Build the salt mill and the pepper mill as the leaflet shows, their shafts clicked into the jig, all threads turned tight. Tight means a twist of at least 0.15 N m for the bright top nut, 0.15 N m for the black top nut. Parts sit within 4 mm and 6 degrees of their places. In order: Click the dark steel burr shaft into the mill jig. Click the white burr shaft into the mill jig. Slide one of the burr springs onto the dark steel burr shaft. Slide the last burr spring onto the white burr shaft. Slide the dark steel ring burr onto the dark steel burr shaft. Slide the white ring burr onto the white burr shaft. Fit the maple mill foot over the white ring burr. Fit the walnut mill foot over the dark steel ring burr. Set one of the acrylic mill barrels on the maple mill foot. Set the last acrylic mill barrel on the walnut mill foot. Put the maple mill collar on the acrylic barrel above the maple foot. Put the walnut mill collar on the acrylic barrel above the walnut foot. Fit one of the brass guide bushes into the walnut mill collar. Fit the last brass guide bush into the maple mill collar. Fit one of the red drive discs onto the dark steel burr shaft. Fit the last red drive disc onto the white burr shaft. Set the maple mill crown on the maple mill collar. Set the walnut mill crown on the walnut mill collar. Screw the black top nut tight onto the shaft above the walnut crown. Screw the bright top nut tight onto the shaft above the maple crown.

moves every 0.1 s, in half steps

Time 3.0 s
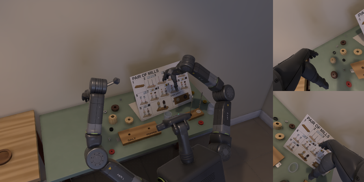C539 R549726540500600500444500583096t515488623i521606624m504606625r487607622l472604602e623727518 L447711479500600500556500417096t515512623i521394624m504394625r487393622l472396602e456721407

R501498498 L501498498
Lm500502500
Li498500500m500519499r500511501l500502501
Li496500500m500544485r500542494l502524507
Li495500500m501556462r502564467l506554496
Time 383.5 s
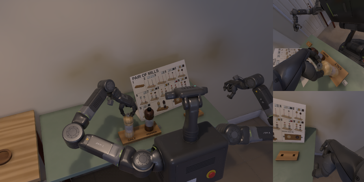C539 R636748542461592497493500600029t516517607i516577607m506543574r490540566l479540559e687747460 L486743495499600499402499480030t514475625i524430626m506432626r490459560l478460555e428714428

L500496498502384498500i500501500r500502504l501502503
L500498498502386498500l501501503e492474431
L498498498500388500500
L498498498500388500500r500500502
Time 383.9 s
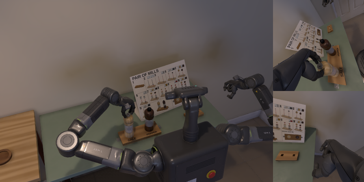C539 R636748542461592497493500600029t516517607i516577607m506543574r490540566l479540559e687747460 L486743495499600500442499419029t515475625i524431626m506431626r490461564l479461558e426709414

L500498500500390498500l500500501
L500498500500392498500r500499501l500500501
L500498502500390500500r500499501l500500501e528440546
L498500500500384500500
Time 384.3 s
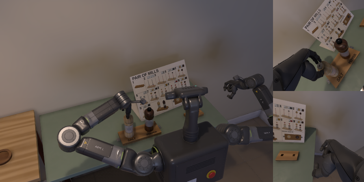C539 R636748542461592497493500600029t516517607i516577607m506543574r490540566l479540559e687747460 L486743495500600499509499400029t515475625i524431626m506431626r490460565l479461559e429701417

L500498502500380500500e558420582
L498498500500378500500
L498498500500378502500
L498500500498380502500e589426579
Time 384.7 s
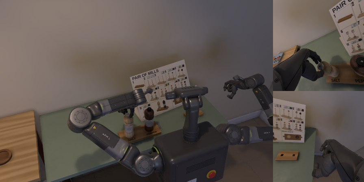C539 R637748542461592497493500600029t516517607i516577607m506543574r490540566l479540559e687747460 L486743495500600501576500435029t515475625i524431626m506431626r490460566l479461559e440688433

L500500500498386500500e601414559
L498498500500398500500e594424542
L498498498500426502500e568452529
L496498497500460500500
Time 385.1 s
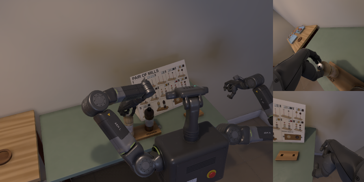C539 R637748542461592497493500600029t516517607i516577607m506543574r490540566l479540559e687746460 L486743495500600500600500495029t515475625i524431626m506431626r490460566l479461559e456675442

hold
hold
L498500498
Lt500496500i500504500m500504500
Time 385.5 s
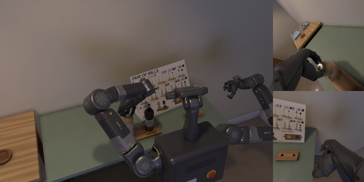C539 R636748542461592497493500600029t516517607i516577607m506543574r490540566l479540559e687746460 L486743495500600500600500501029t515475625i524431626m506431626r490460566l479461559e458674442

L502500498500504500500t500494500i500506500m500506500
L500500498500506500500t500494500i500506500
L500498498500506500500t500500499i500506500m500506500
L498498500i500506500m500506500
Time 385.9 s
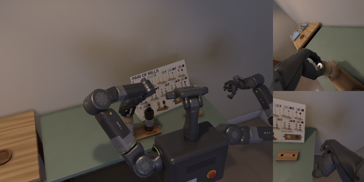C539 R637748542461592497493500600029t516517607i516577607m506543574r490540566l479540559e687746460 L487743495500600500600500498020t515472625i524437626m506437626r490460566l479461559e457674442

Lt500497499i500502499m500501499
L498500500500506500500t500489498i499503498m500503498r500500499l500500499
L500500498500530500500t501482496i499505498m499505497r500500497l500500498
L498498498500560500500t502480494i499508497m499508496l501500497
